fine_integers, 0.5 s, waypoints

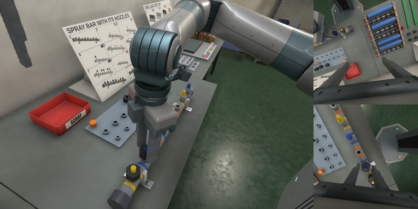R 416 13 97, 0 0 -100, -93 37 0, 45. L 594 222 319, 0 0 -100, 0 100 0, 128. Base. Camera 243 244 470, 45 -65 -61, -77 -63 10
41628,1291,9708,17609,-25963,-19,4522,59356,22199,31936,3,-31396,9,12800,0,0,0

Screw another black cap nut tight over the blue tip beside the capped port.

41637,1266,9368,18773,-25250,-1,522,59354,22200,31927,4,-31388,-12,12800,-4,3,4
